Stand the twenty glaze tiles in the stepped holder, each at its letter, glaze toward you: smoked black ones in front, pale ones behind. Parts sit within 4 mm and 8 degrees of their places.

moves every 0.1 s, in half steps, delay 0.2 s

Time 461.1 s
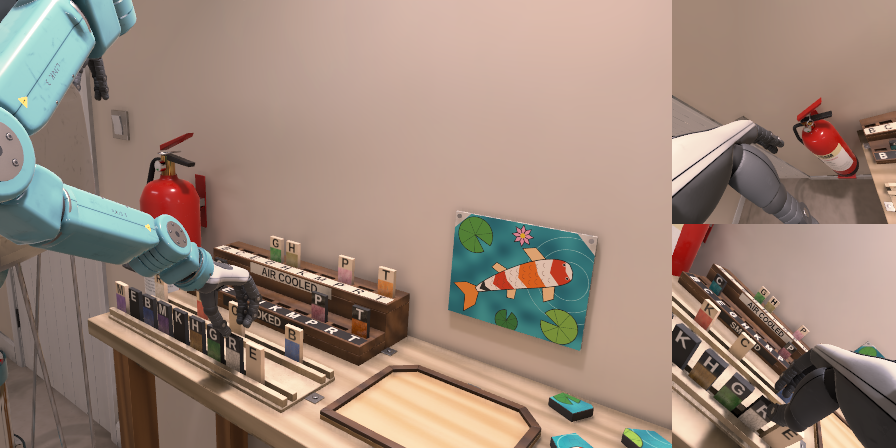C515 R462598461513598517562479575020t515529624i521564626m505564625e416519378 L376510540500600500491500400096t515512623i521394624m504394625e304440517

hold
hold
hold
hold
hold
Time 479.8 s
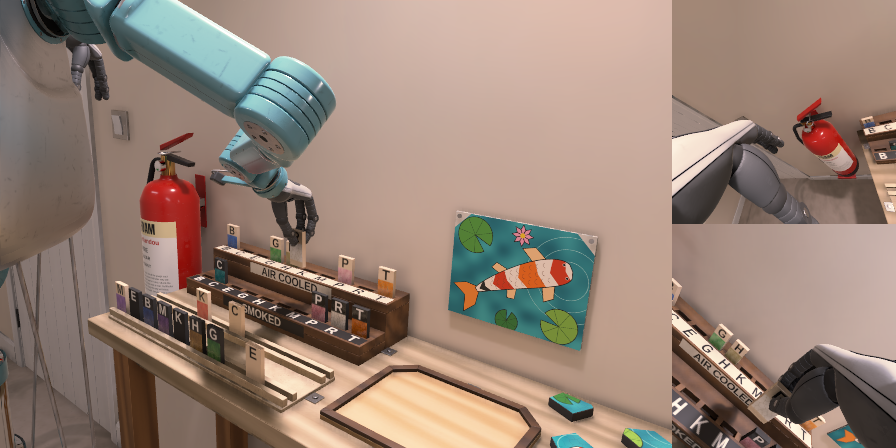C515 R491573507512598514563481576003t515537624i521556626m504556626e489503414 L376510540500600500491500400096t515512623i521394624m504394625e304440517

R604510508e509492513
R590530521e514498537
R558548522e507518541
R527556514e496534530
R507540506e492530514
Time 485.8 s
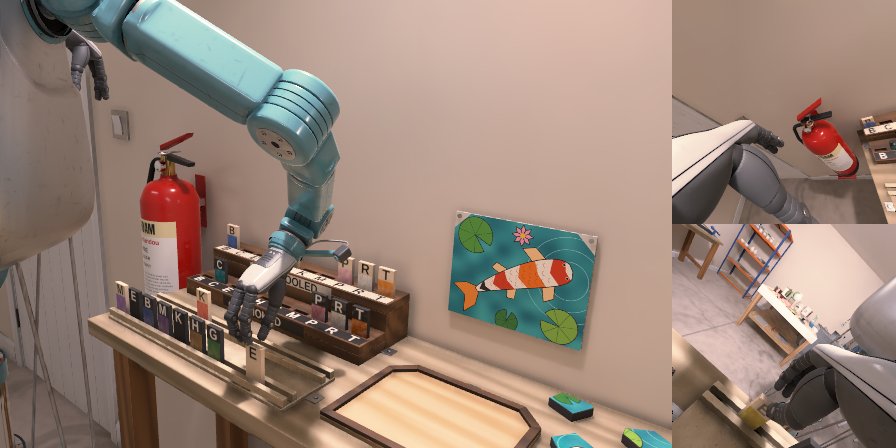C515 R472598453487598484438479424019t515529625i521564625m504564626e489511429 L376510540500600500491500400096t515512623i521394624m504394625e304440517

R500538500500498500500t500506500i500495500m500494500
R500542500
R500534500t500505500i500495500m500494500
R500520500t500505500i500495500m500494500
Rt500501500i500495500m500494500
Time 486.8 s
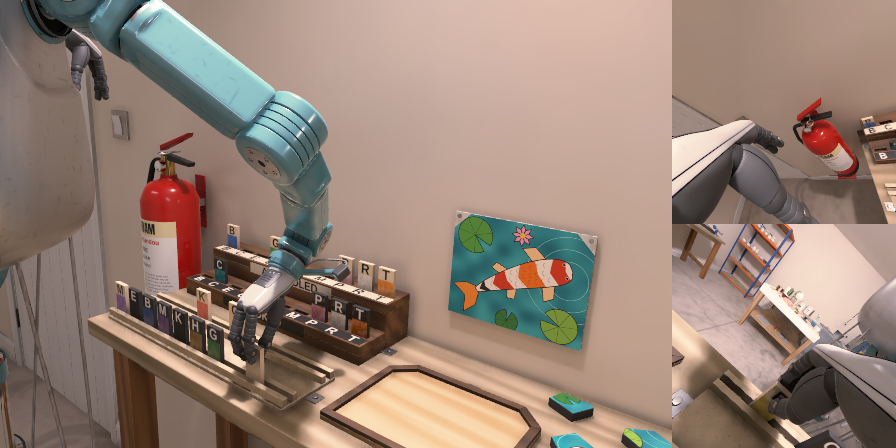C515 R472606453487598484438480424005t515536625i521556625m504556626e485518431 L376510540500600500491500400096t515512623i521394624m504394625e304440517

R500450500501502498500t502517494
R499448502504508495500m500493497
R498456506508512492500e530440488
R498460508510516493500e531432494
R498460508510516493500e529428500
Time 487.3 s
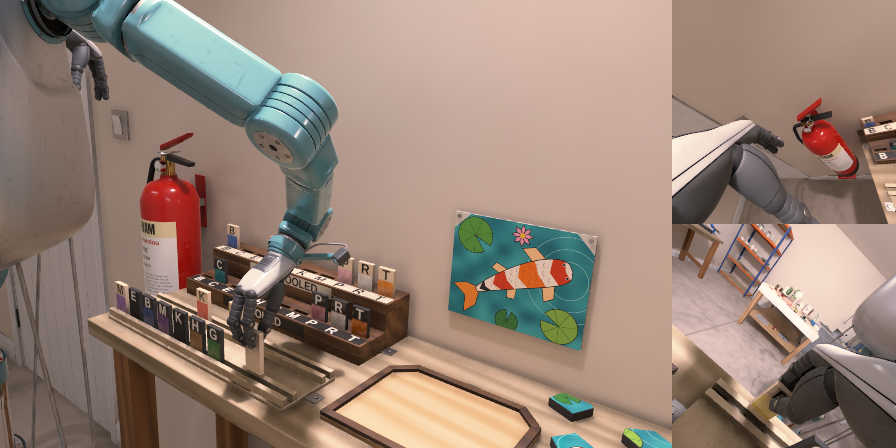C515 R472598453489599487435483426004t515537624i521556625m504556626e490508428 L376510540500600500491500400096t515512623i521394624m504394625e304440517

R498460506509516490500
R498460506509516490500e523422506
R496464513510518488500e516434502
R492470523510524486500e501472473
R492470527511530484500e487508442
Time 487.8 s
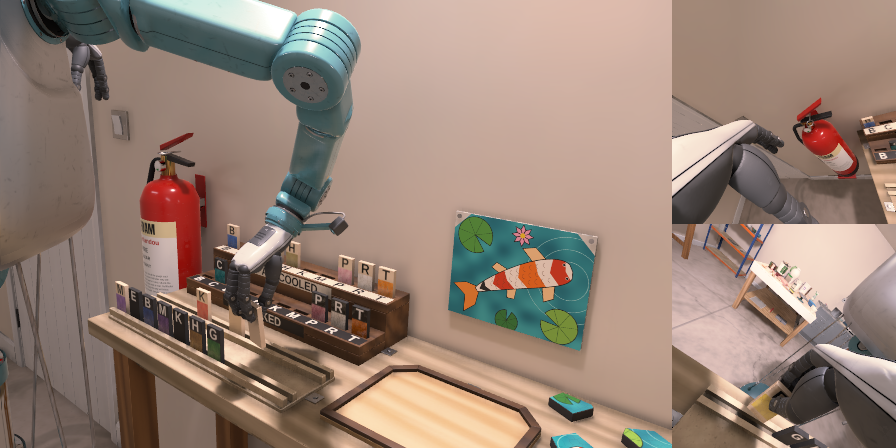C515 R472588455496600496425495434003t516537624i521556625m504556626e496492428 L376510540500600500491500400096t515512623i521394624m504394625e304440517

R496470528511532482500e478526430
R496470528511532482500e476528437
R493470531511534482500e473534447
R492470558508556477500t501516494e467560462
R488470594505584474500e472574494
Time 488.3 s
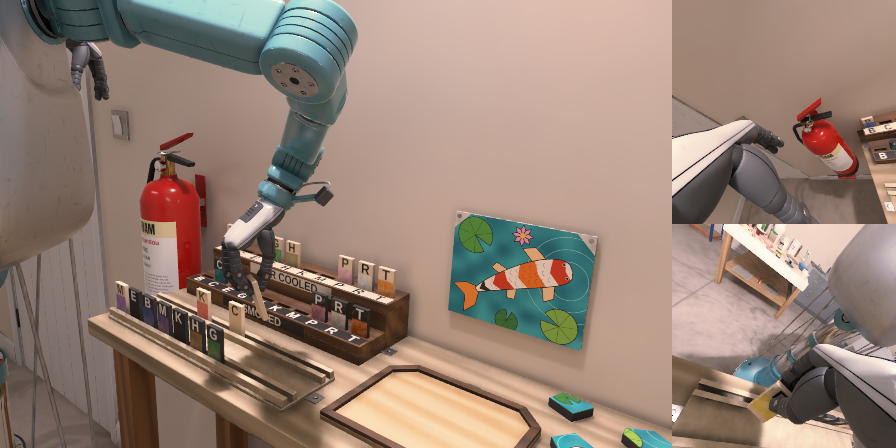C515 R470580463511599505411512455003t516537624i521556625m504556626e493492416 L376510540500600500491500400096t515512623i521394624m504394625e304440517

R484476618503604482500e490560537
R486484625500610492500e504542561
R489490628501610498500e503540569
R492494626500612500500e492550573
R490496624499612502500e479562575
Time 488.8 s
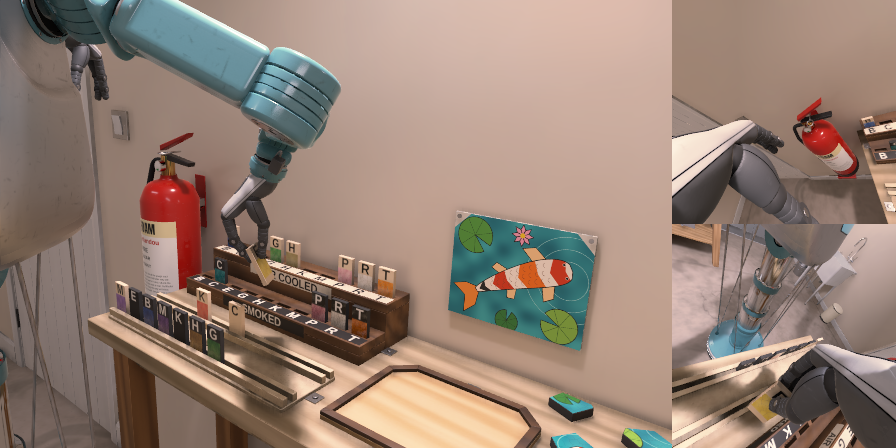C515 R468573489527596489411530536003t515537624i521556625m504556626e489508423 L376510540500600500491500400096t515512623i521394624m504394625e304440517

R490496624502612501500e465572582
R490496624506610502500e452574582
R493496623512610501500e439572583
R492498618525606499500
R489504615539600494500
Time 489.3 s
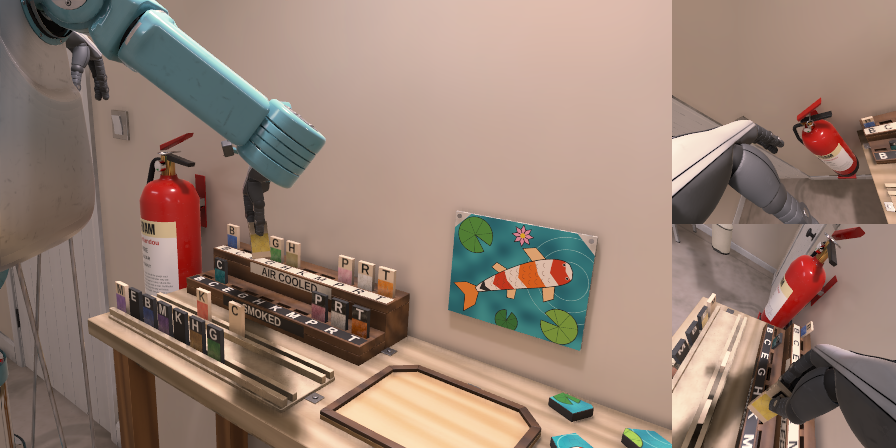C515 R465572522505596473482527595003t515537624i521556625m504556626e479526444 L376510540500600500491500400096t515512623i521394624m504394625e304440517

R485518612550590485500
R484532608553578475500t500516494i499489496
R485546583540552476500
R488558551521524485500
R497548520508508492500
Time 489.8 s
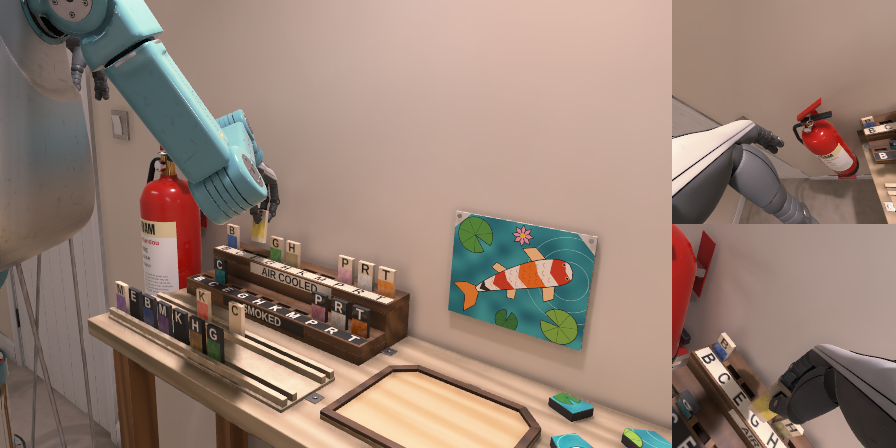C515 R462574550504600505555494584003t515537624i521556625m504556626e459540456 L376510540500600500491500400096t515512623i521394624m504394625e304440517

hold
R501508498
hold
hold
hold
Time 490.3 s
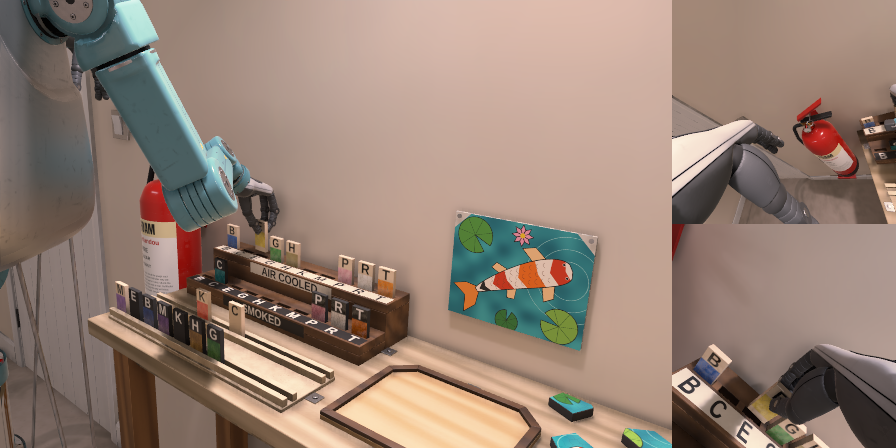C515 R461582557512598515563481575003t515537624i520556625m504556626e451543459 L376510540500600500491500400096t515512623i521394624m504394625e304440517

hold
R501500496
hold
hold
hold
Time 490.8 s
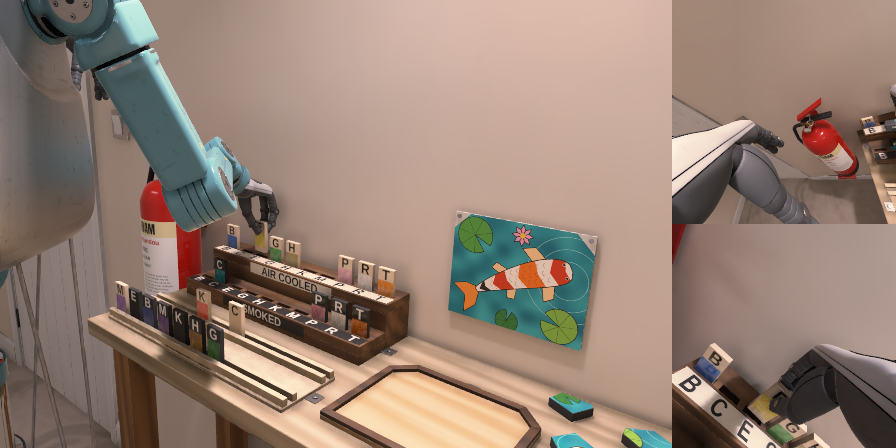C515 R461583557512598515563481576003t515537624i520556625m504556626e451543459 L376510540500600500491500400096t515512623i521394624m504394625e304440517

R500504500
R500508500502496499500
R500510500502492499500
R500510500503490497500
R500510500
R501512498
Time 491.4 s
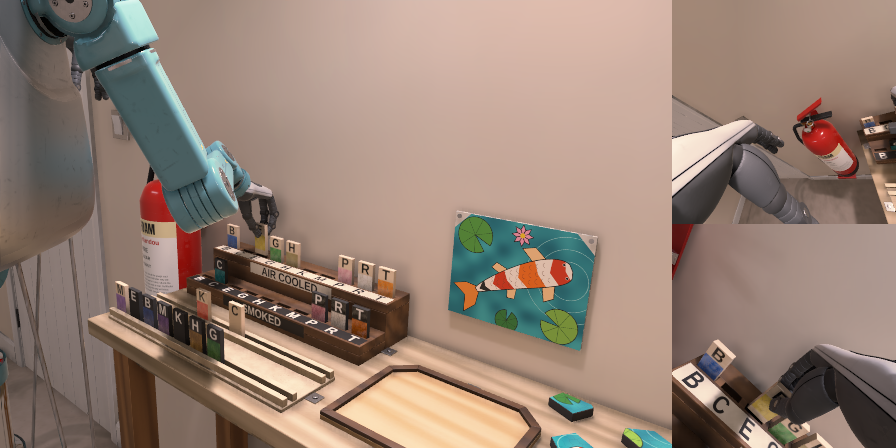C515 R461584557512598516560480578003t515537624i520556625m504556626e451543458 L376510540500600500491500400096t515512623i521394624m504394625e304440517

R500512500
R500512500
R500512500
R500512500
R500512500t499516495
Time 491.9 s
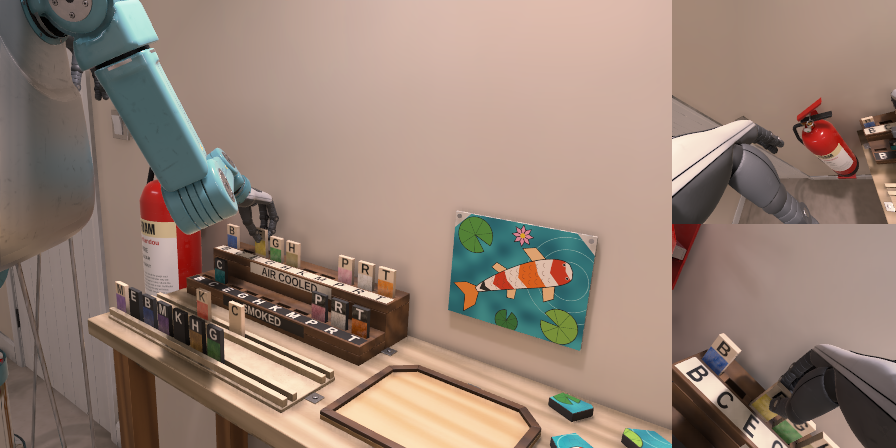C515 R461588557513598517558479579003t515537624i520556625m504556626e451544457 L376510540500600500491500400096t515512623i521394624m504394625e304440517

R500512500
R500510500
hold
R501504498
hold
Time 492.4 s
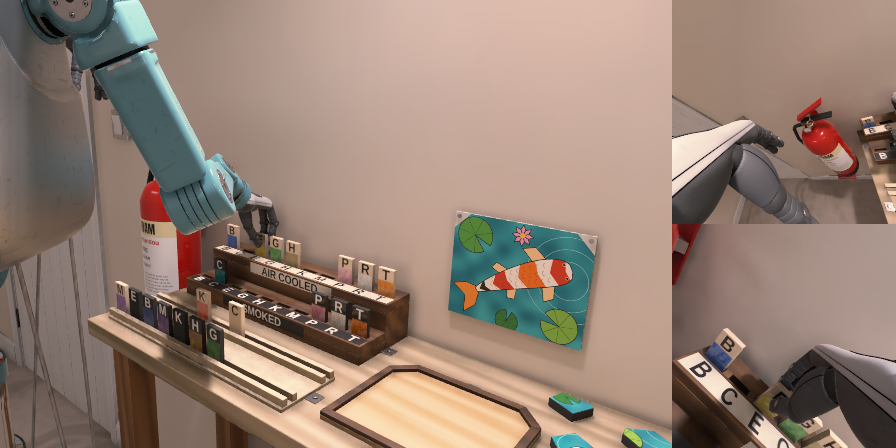C515 R461590557513598517558479578003t514537625i520556625m504556626e451544457 L376510540500600500491500400096t515512623i521394624m504394625e304440517

hold
R499504498t500511497i500493498m501496498
Rt500503499i500498499m500499499
Rt500499500i500501500m500501500
R501500498t500498500i500501500m500501500
R500482500t500498500i500502500m500502500
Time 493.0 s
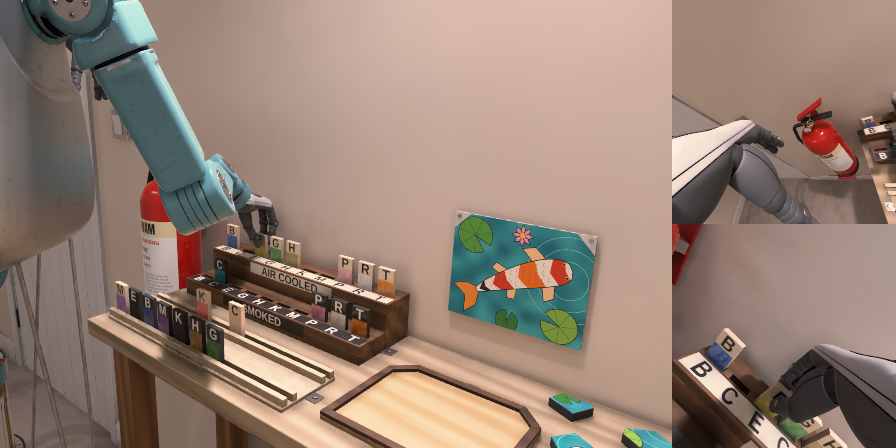C515 R461590557513598517558479578005t515536625i521557625m504557626e451544456 L376510540500600500491500400096t515512623i521394624m504394625e304440517

R500454500498498501500t500498500i500502500m500503500
R501420498485484510500t500494500i500506500m500507500e548474513
R500404492470464517500e576454525
R491420473457442521500t501497500
R480454453449424519500
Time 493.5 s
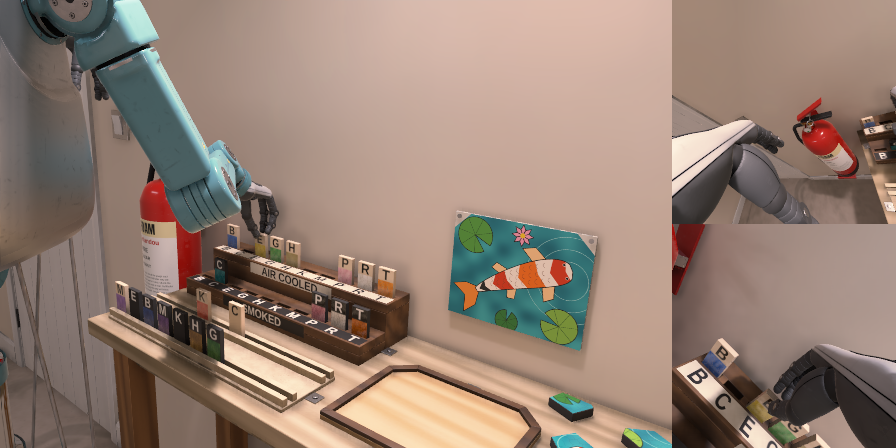C515 R461581556509599513555484582013t514533625i521560626m504561626e455542457 L376510540500600500491500400096t515512623i521394624m504394625e304440517

R472490438453410512500
R468518429462400504500
R467532424477396500500
R468536422490394499500
R467536418496392501500
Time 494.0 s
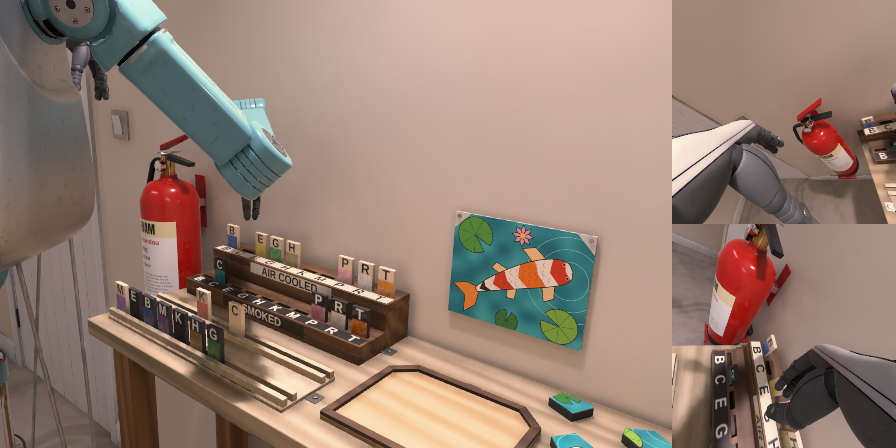C515 R454573541506597475482525595020t515529625i521564626m504565626e474528459 L376510540500600500491500400096t515512623i521394624m504394625e304440517

R465536416498390501500
R467536416500392500500
R469536419499392502500
R469536417499392504500e507494483
R471536417499394510500
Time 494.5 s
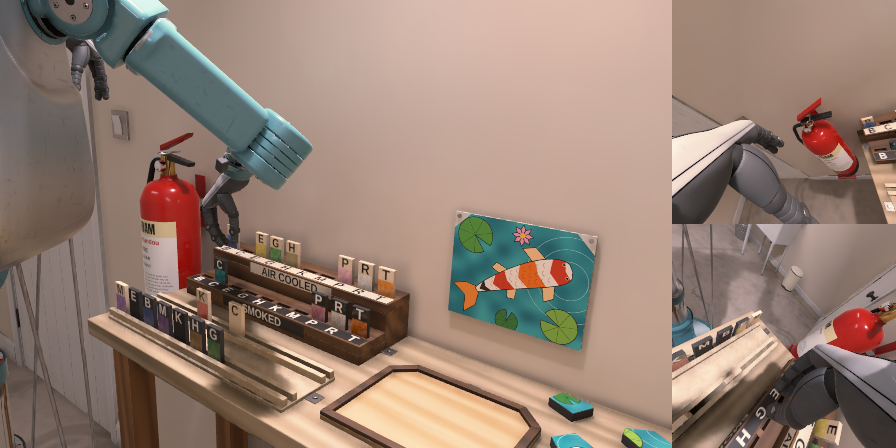C515 R447582520526596490412528538020t515529625i521564626m504565626e480524452 L376510540500600500491500400096t515512623i521394624m504394625e304440517

R473534418495398524500
R476534421488402536500
R478536423475410545500
R477536427466420549500
R477534435471444536500
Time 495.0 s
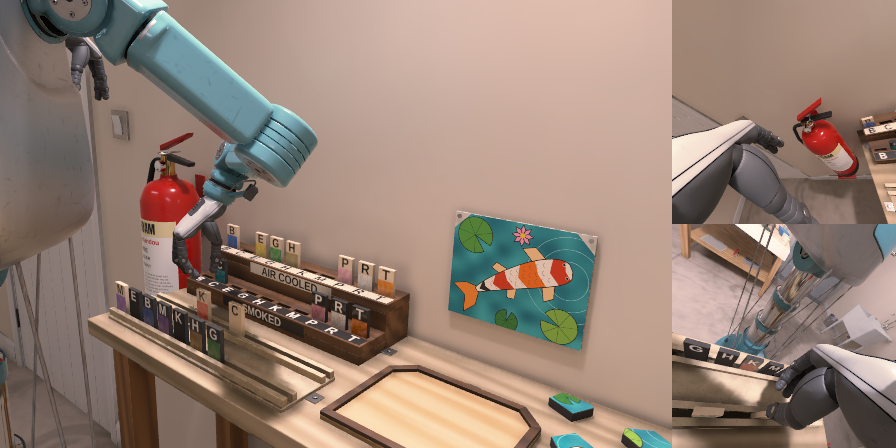C515 R440590501512599505410513458020t515529625i521564626m504565626e481523450 L376510540500600500491500400096t515512623i521394624m504394625e304440517

R478530444482470520500
R487518465492488508500
hold
hold
hold
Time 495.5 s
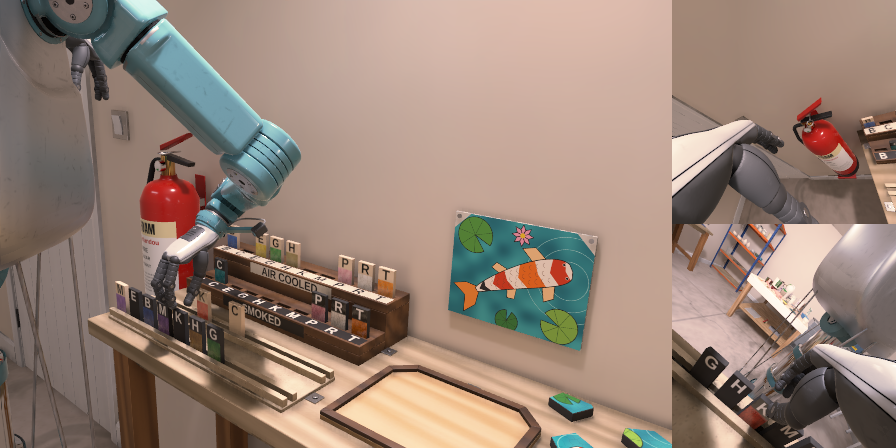C515 R433598485486598484438479425020t515529625i521564626m504565626e475529454 L376510540500600500491500400096t515512623i521394624m504394625e304440517

R500500500
hold
R500500500
hold
hold
R500518500t500507500i501494500m500494500
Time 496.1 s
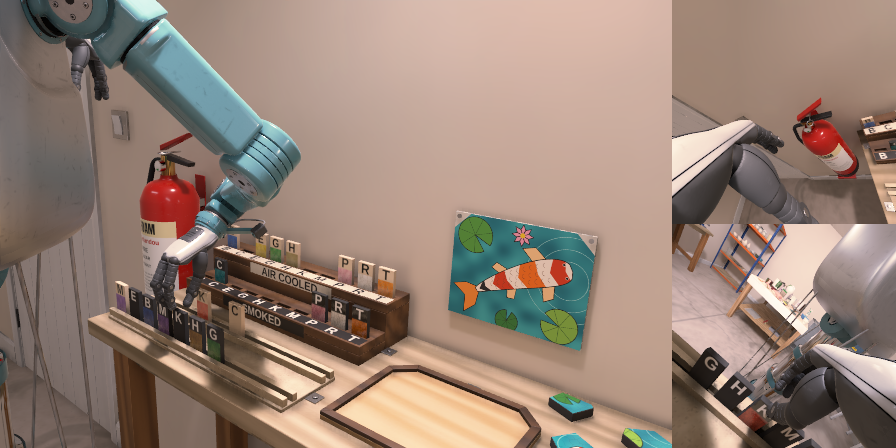C515 R433598485487598484438479425020t515529625i521564626m504565626e475529454 L376510540500600500491500400096t515512623i521394624m504394625e304440517

R498538499500498500500
R498542499t500507499i500494499m500493499
R499534502t500507499i500494499m500493499
R499520502t500501500i500496500m500494500
Rt500506498i500497499m501498499
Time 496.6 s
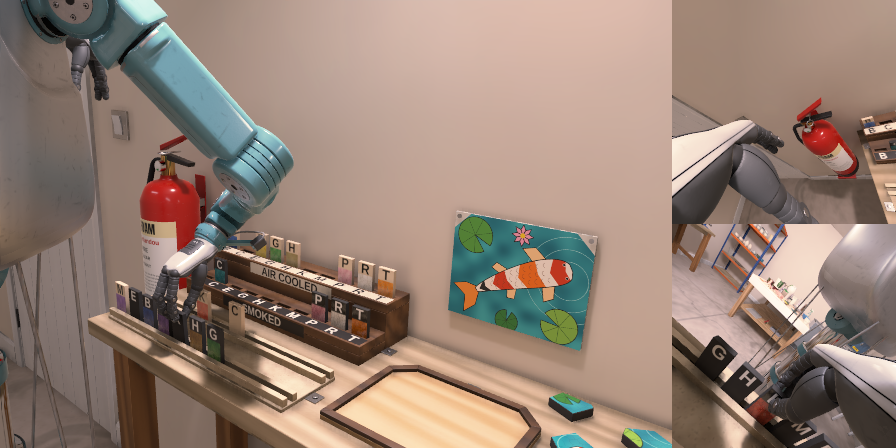C515 R433605485487598484438479424006t515536625i521558625m504558626e471532455 L376510540500600500491500400096t515512623i521394624m504394625e304440517

Rt501513495i499494497m501497497
Rt502519493i499491496m501496497
Rt502517494m500495497
R501496498i499489496m500494497
R501476498
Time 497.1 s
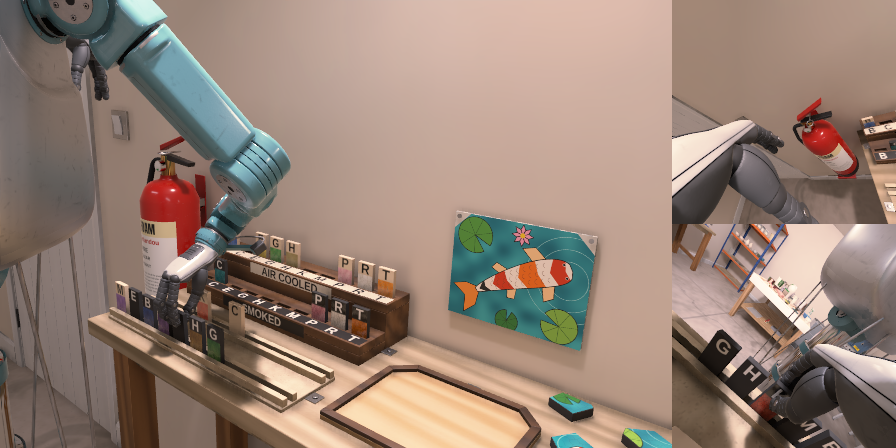C515 R433606485487598484438479424004t515538624i521557625m504557625e471532456 L376510540500600500491500400096t515512623i521394624m504394625e304440517

R500452500503506497500
R504430501516526482500
R506420500530550467500
R511422505533570457500
R515432514527584456500
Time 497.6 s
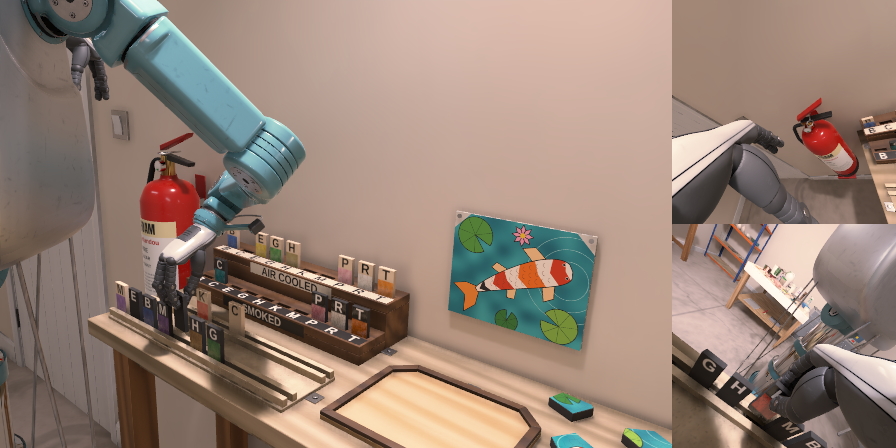C515 R434593486498600497424497435004t515538624i521557625m504557625e481524447 L376510540500600500491500400096t515512623i521394624m504394625e304440517

R524444525517592463500e534450460
R534456534507598475500
R544470542499602487500
R552482544499604496500
R556494545499604498500
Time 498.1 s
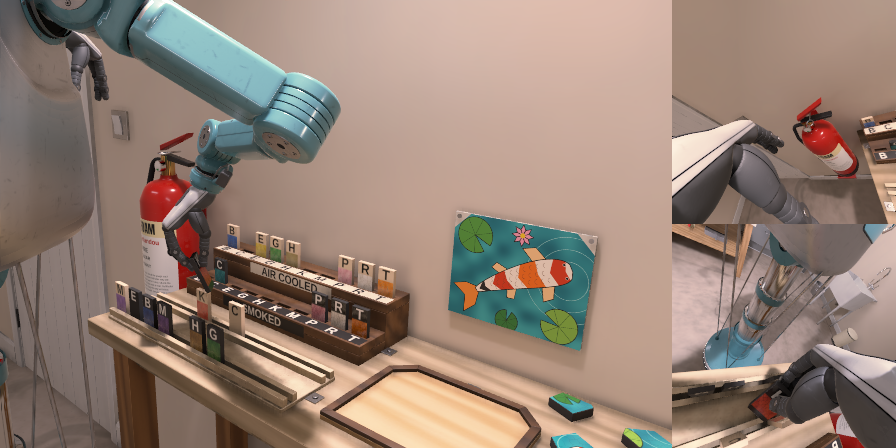C515 R442580492528596499404528504004t515538624i521557625m504557625e489512437 L376510540500600500491500400096t515512623i521394624m504394625e304441517

R558502545500604500500e496504478
R557506547500604500500e486522477
R558510543500604500500e480532482
R559514541502604501500e473542484
R558518539508604500500
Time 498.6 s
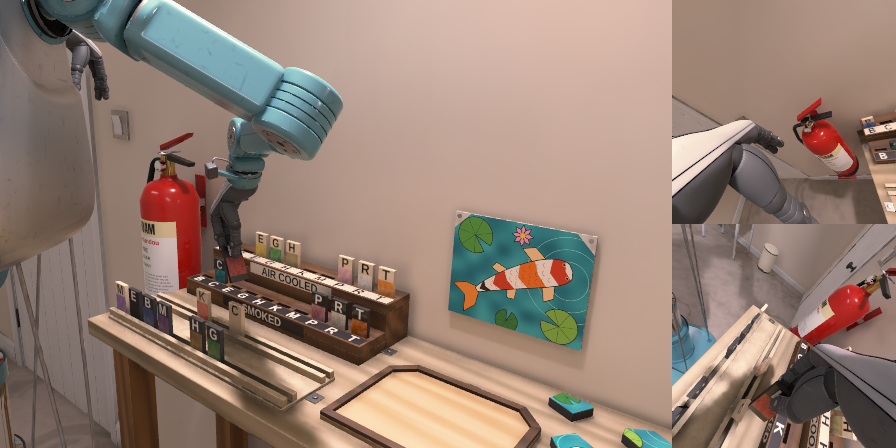C515 R458580504514596474455529584004t515538624i521557625m504557625e489512431 L376510540500600500491500400096t515512623i521394624m504394625e304440517

R556522538521602500500
R553526533535596495500
R548534528547590486500
R543542524552580477500
R528554518540558476500
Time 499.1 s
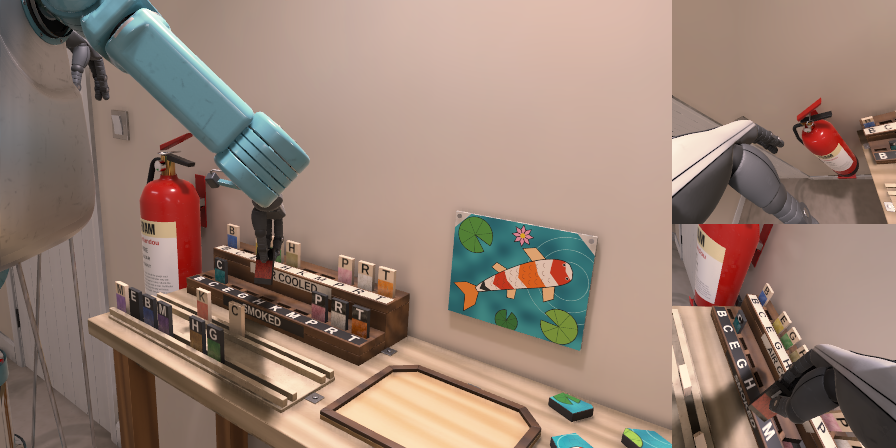C515 R472586514498600494539506592004t515538624i521557625m504557625e474529422 L376510540500600500491500400096t515512623i521394624m504394625e304440517

R515556513526532482500
R504538507511514491500
R499516504
R498504501501500498500
hold
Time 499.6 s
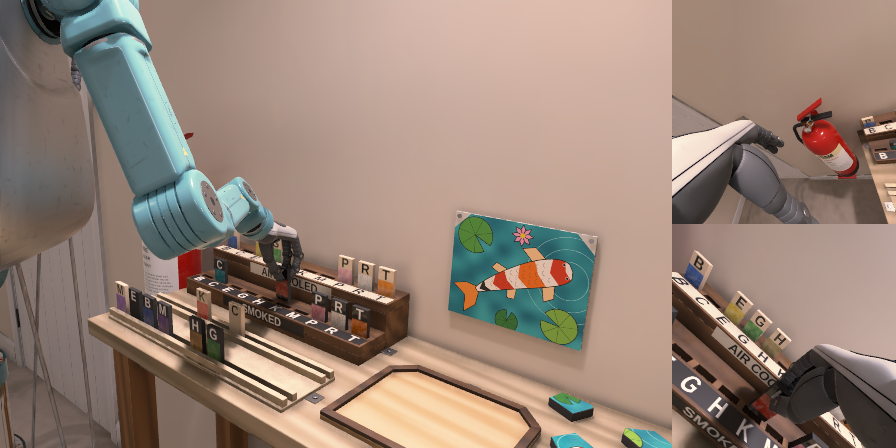C515 R477596518511598514563482575004t515538624i521557625m504557625e454542420 L376510540500600500491500400096t515512623i521394624m504394625e304440517

hold
R498502499
R501506498502498501500
R501510498504496501500
R501512498
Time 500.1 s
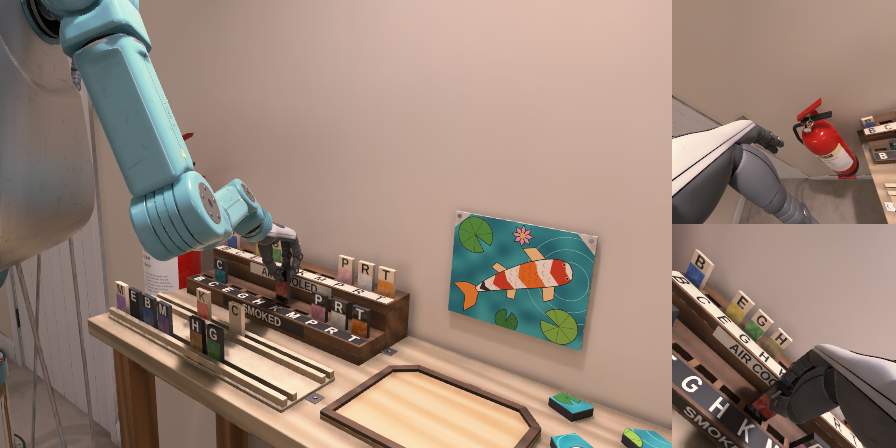C515 R477597518511598514563482576004t515538624i521557625m504557625e453542420 L376510540500600500491500400096t515512623i521394624m504394625e304440517

R501512498
R498512499
R499512502
R500512500
R500512500
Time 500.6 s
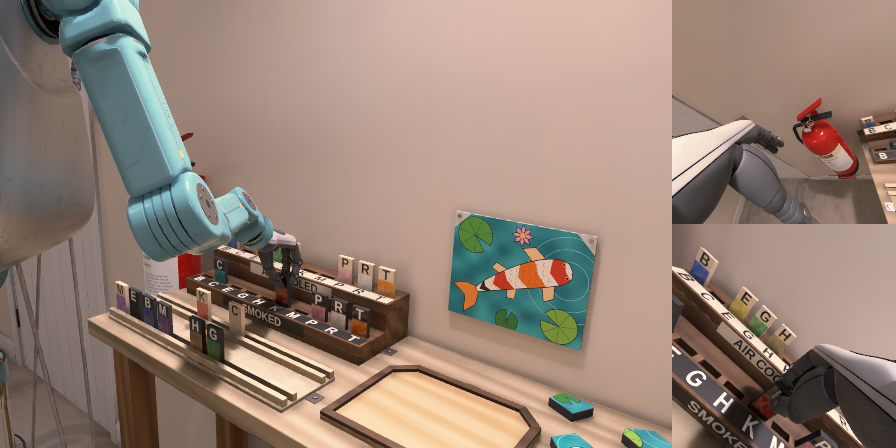C515 R477600518511598516562481576004t515538624i521557625m504557625e453542420 L376510540500600500491500400096t515512623i521394624m504394625e304440517

R498512499
R500512500
R500510500
R500508500
hold
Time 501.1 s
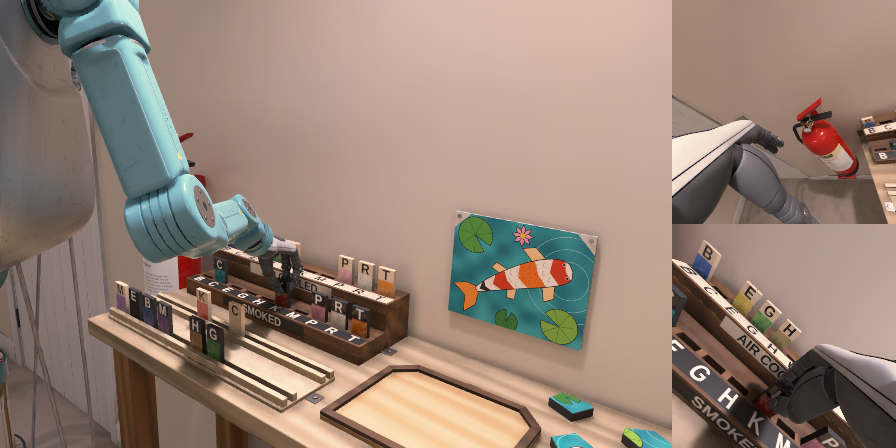C515 R477603518511598516562481576004t515538624i521557625m504557625e451543420 L376510540500600500491500400096t515512623i521394624m504394625e304440517

hold
Rt502515495i500491497m500496499
R499502498t501507498i500496499m500498499
Rt500499500i499500500m500500499
R499498498t500499500i499501500m500501500
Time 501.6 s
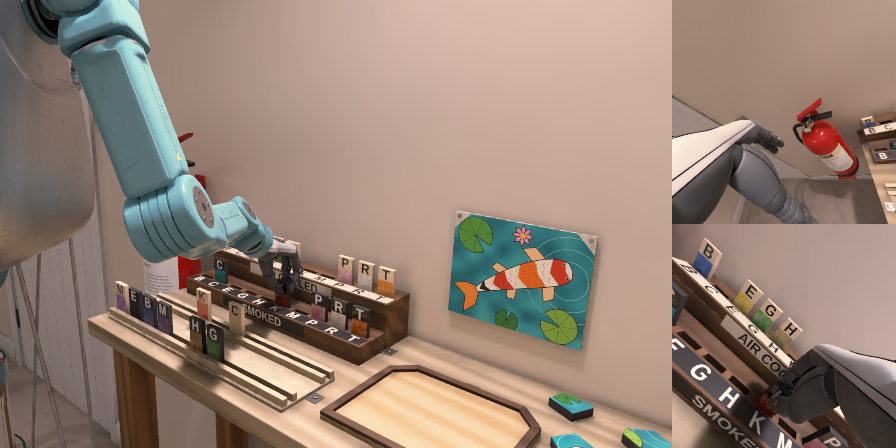C515 R477603517511598516562481576004t515538624i521557625m504557625e451543420 L376510540500600500491500400096t515512623i521394624m504394625e304440517

R500478500t500498500i500502500m500502500
R500454500t500498500i500502500m500502500
R493422494t500496500i500503500m500503500
R486406484t500494500i500504500m500504500
R468418460m500504500
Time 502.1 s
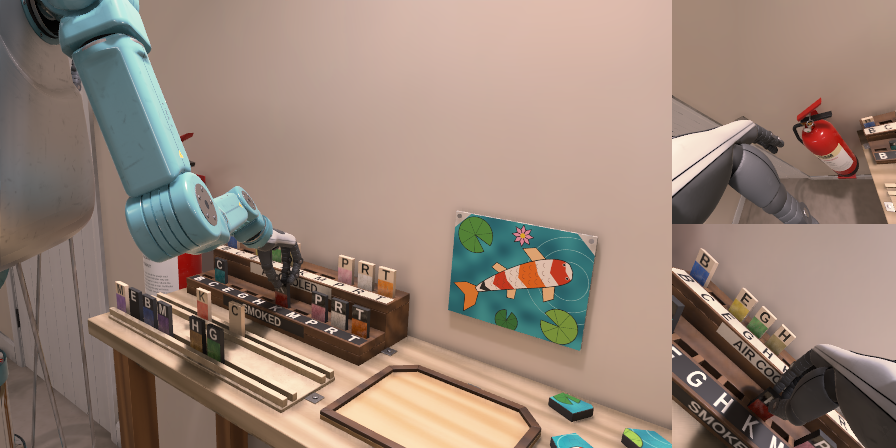C515 R476597517511598516562481576010t515535624i521560626m504560625e452542419 L376510540500600500491500400096t515512623i521394624m504394625e304440517

R449448438501500498500e482480437
R435484422i500501500e457482424
R428512416501502498500e437482420
R428530416e424478423
R429540418e424470429
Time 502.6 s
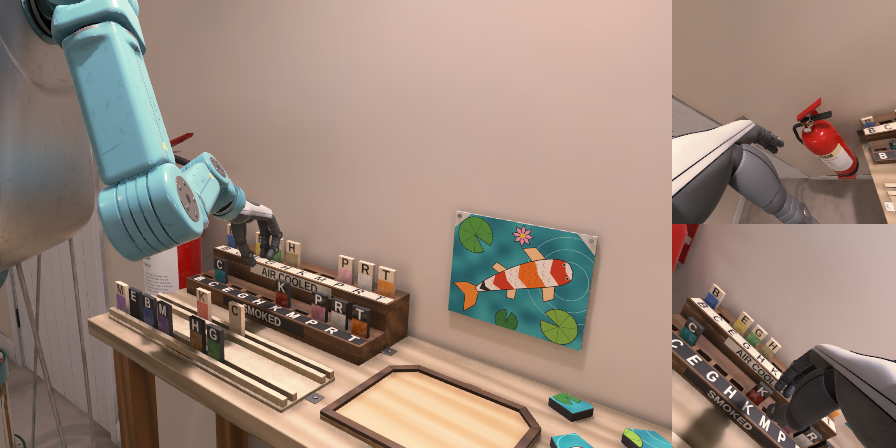C515 R465583503512598516562480576019t515529624i521563625m504564625e450537405 L376510540500600500491500400096t515512623i521394624m504394625e304440517

R431544419e447462437
R435546422498502499500e473460449
R446546435e485468465
R460542451500500500500e493480479
R476526473e503490490
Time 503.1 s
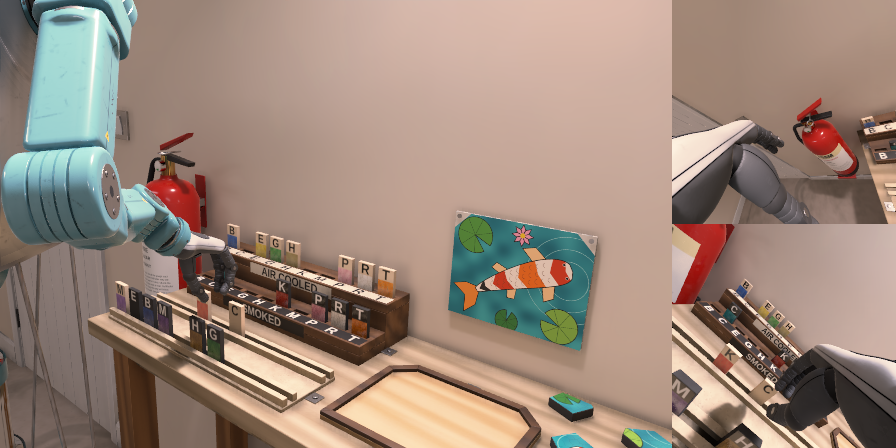C515 R447593482513598516563480575019t515529624i521564625m504564625e435529387 L376510540500600500491500400096t515512623i521394624m504394625e304440517

hold
hold
hold
hold
hold
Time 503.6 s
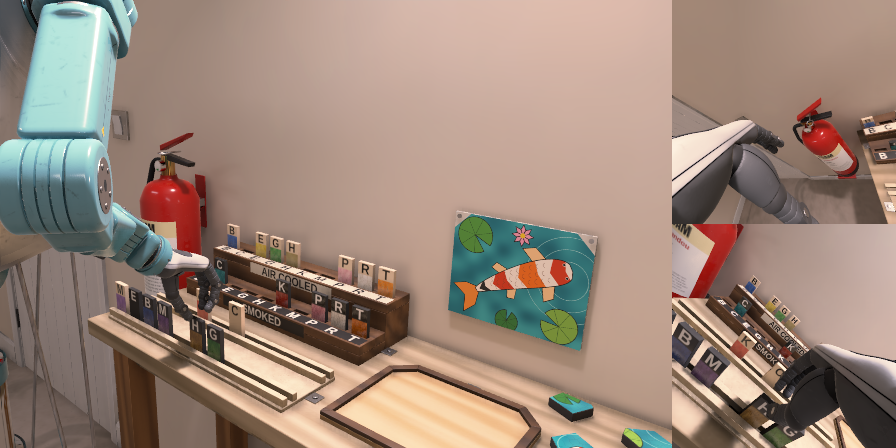C515 R443598477513598516562479575019t515529624i521564625m504564625e434526384 L376510540500600500491500400096t515512623i521394624m504394625e304440517

R501500502
hold
R502500501
hold
hold
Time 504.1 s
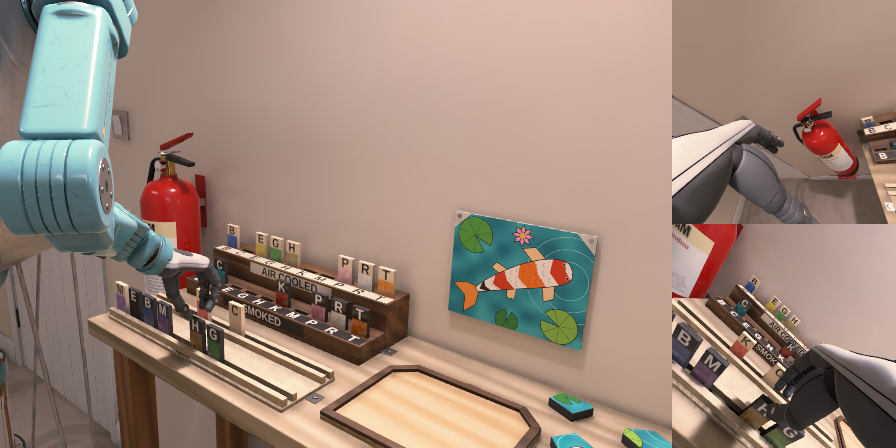C515 R443598477513598516562480575019t515529624i521564625m504564625e435526385 L376510540500600500491500400096t515512623i521394624m504394625e304440517

hold
R500520500t500505500i500495500m500495500
R500538500500498500500
R500542500t500505500i500494500m500495500
R500534500t500505500i500494500m500495500
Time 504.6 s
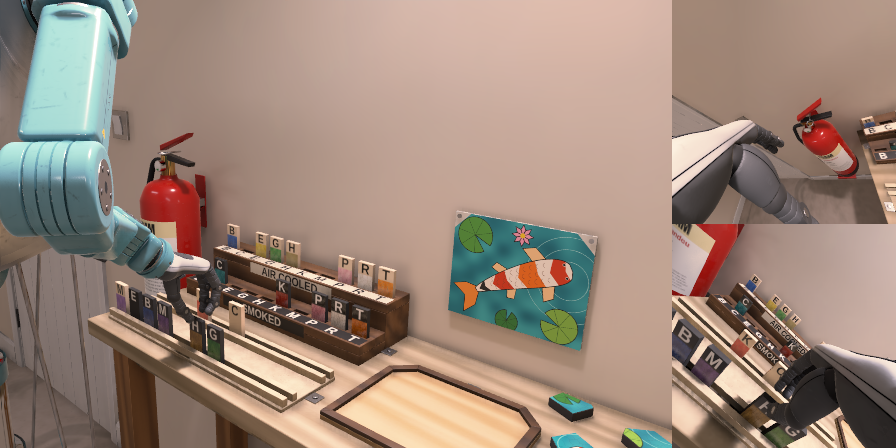C515 R443602477513598516562479576012t515533624i521560626m504561625e434528386 L376510540500600500491500400096t515512623i521394624m504394625e304440517

R500520500t500505500i500494500m500495500
Rt500499500i500498500m500495500
Rt501504498i500496498m500499499
Rt501511496i500492497m501498498
Rt502518494i500490496m501497498
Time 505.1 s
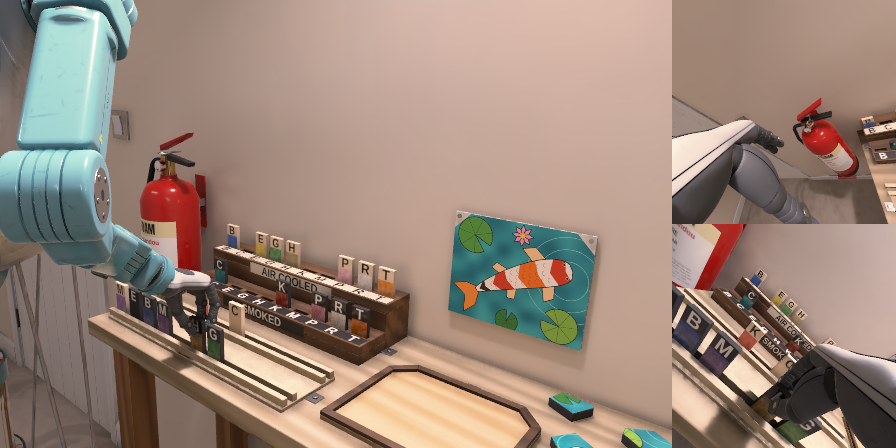C515 R443606477513598516562479576006t515534625i521555626m504556626e433529387 L376510540500600500491500400096t515512623i521394624m504394625e304440517

R500496500t502518494i499489496m500495498
R500476500m500495498
R500452500i499488495e516484488
R504424507e525478484
R508406517e530480490
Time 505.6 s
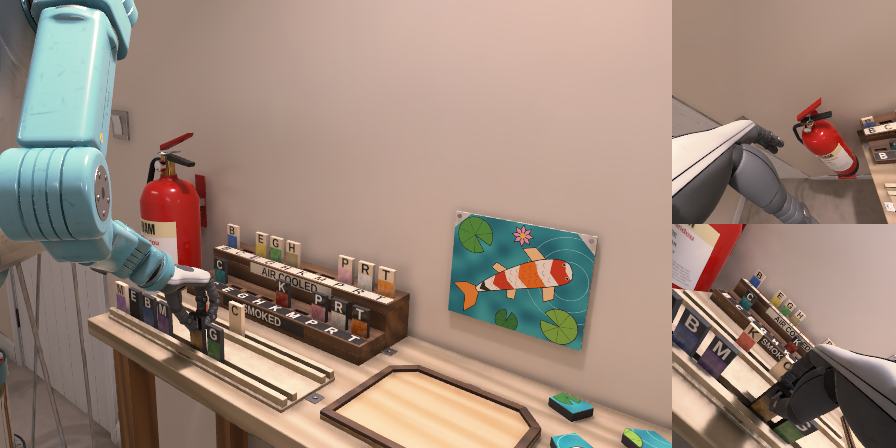C515 R443601477513598516562480576004t515537624i521555626m504556625e434527386 L376510540500600500491500400096t515512623i521394624m504394625e304440517

R519408536e539498511
R528426558498500499500e546522536
R538456579e546546565
R545482592e543554583
R548500596499502502500e541552592
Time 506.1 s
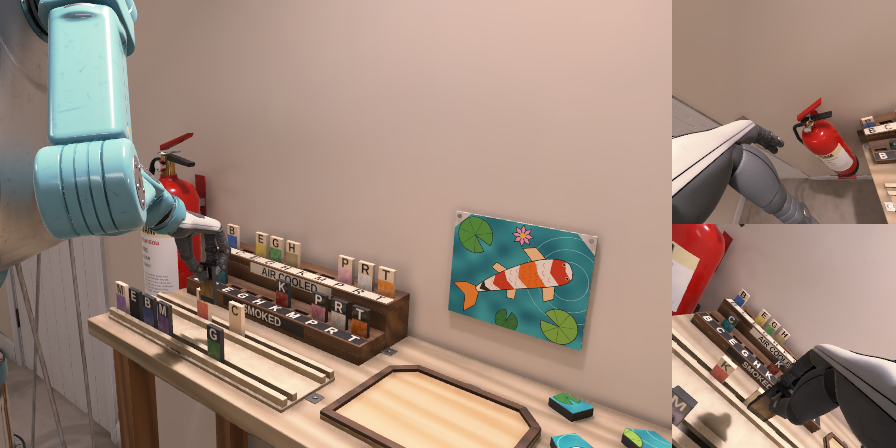C515 R447582486513598515562480576004t515536624i522555625m504556625e442527387 L376510540500600500491500400096t515512623i521394624m504394625e304440517

R549506599
R549508599
R548514595500500500500
R544530589
R539546577500500500500
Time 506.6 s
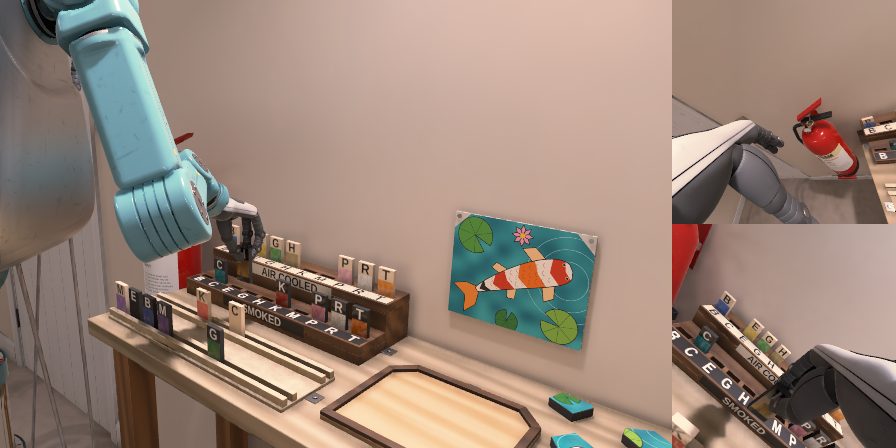C515 R460583512512598514563481576004t515536624i522555625m504556625e452540411 L376510540500600500491500400096t515512623i521394624m504394625e304440517

R525556551e502510552
R512558524500500500500
R502538507
hold
R498502499
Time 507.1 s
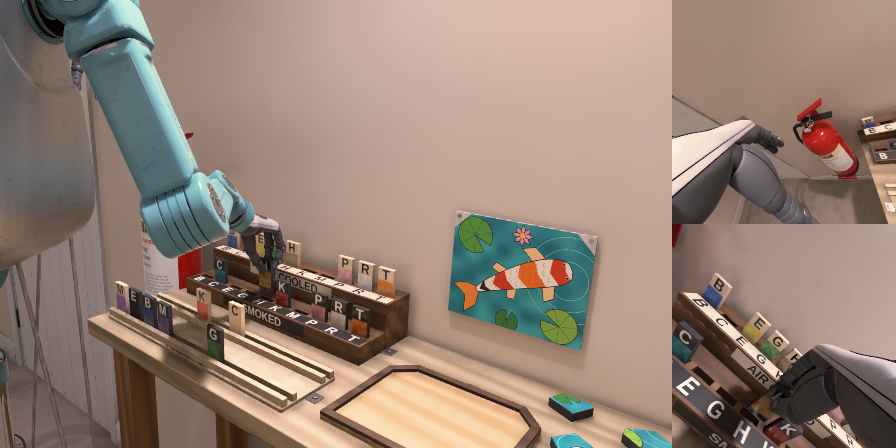C515 R468596526512598514563482576004t515536624i522555625m504556625e453544428 L376510540500600500491500400096t515512623i521394624m504394625e304440517

hold
hold
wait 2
R499500498
hold
hold
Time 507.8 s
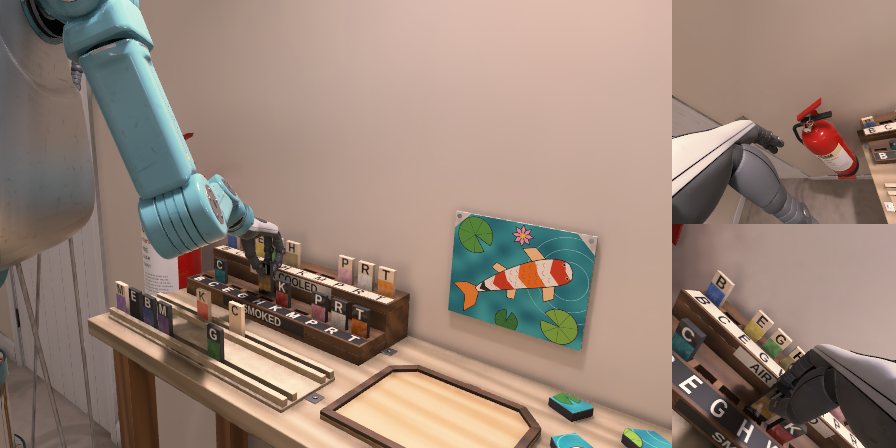C515 R467596526512598514563482576004t515536624i522555625m504556625e453544428 L376510540500600500491500400096t515512623i521394624m504394625e304440517

hold
R500502500500502500500
R501506502500506500500
R501510502498508499500
R499512502498506499500
R500512500
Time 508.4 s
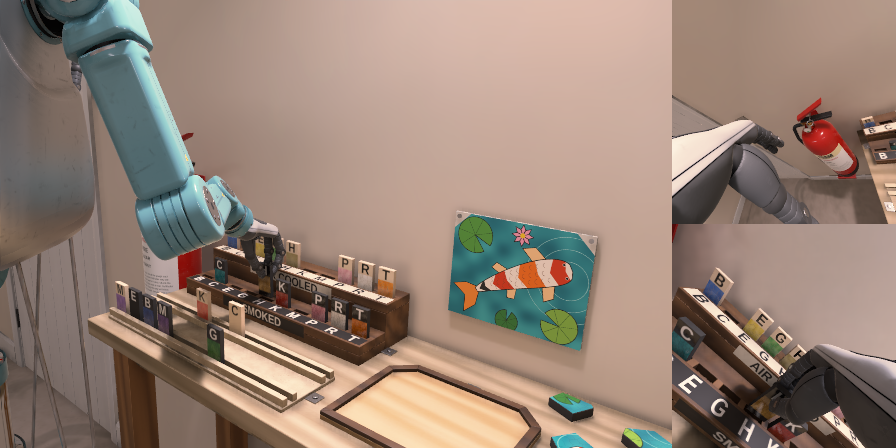C515 R467597526512598514565482574004t515536624i522555625m504556625e452544428 L376510540500600500491500400096t515512623i521394624m504394625e304440517

R500510500
R500512500
R498512499t503517494m500494497
R500512500
R500512500
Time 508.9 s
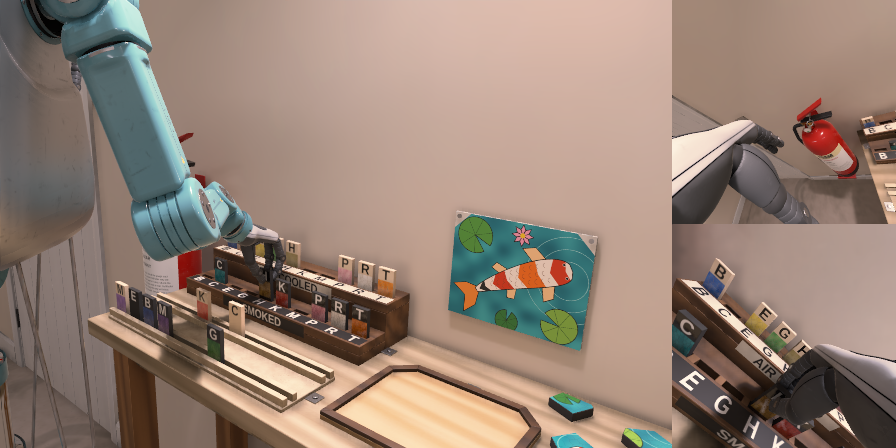C515 R467601526513598512566482573004t515536624i522555625m504556625e450546429 L376510540500600500491500400096t515512623i521394624m504394625e304440517

R500512500
R500510500
R500506500
hold
hold
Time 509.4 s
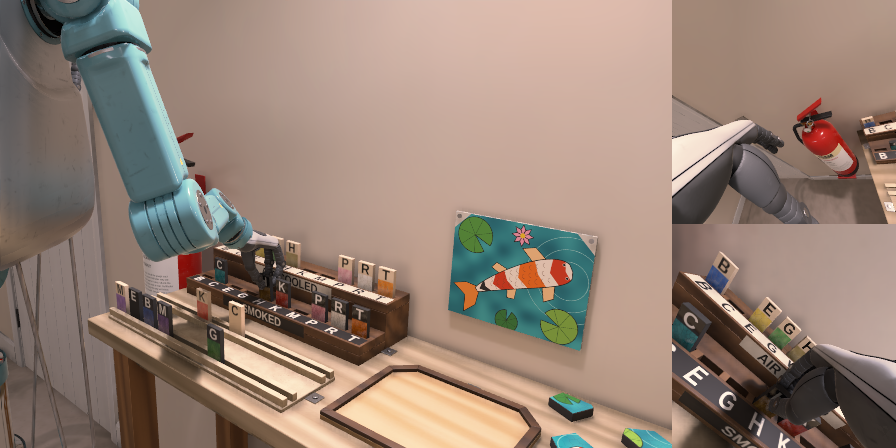C515 R467603526513598513566482573004t515536624i522555625m504556625e449546430 L376510540500600500491500400096t515512623i521394624m504394625e304440517

R499502498t502510497i499493498m500497499
Rt500502500i500499500m500499500
Rt500499500i500501500m500501500
R498498499t500499500i500501500m500502500
R500480500t500498499i500502499
R498454499t500498500i500502500m500502500
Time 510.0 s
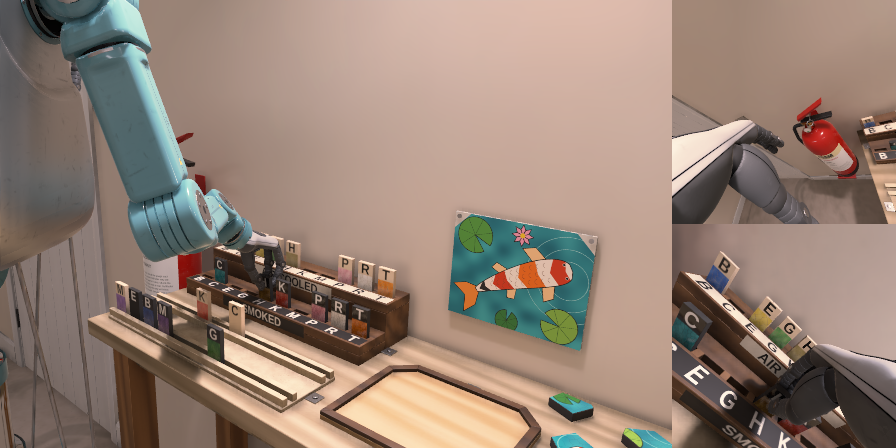C515 R467603526513598513566482573007t515534625i522556626m504557625e449546430 L376510540500600500491500400096t515512623i521394624m504394625e304440517

R488428499502500499500t500495500i500508500m500506500
R473416492e510496488
R446434479i499505500e493500479
R418464465500498500500t500499500
R406496449500496500500
